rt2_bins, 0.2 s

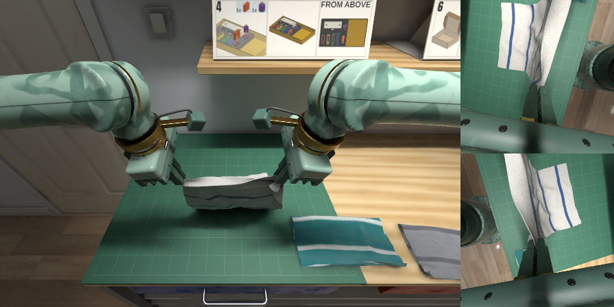R 416 -104 1059, 19 19 -96, 98 -1 20, 2. L 415 108 1056, 18 -19 -96, -98 1 -19, 2. Base. Head 0 43. Camera 153 0 1369, 73 0 -68, 0 -100 0

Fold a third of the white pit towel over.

0 104 128 103 129 149 128 248 104 128 103 128 148 128 248 128 128 128 128 128
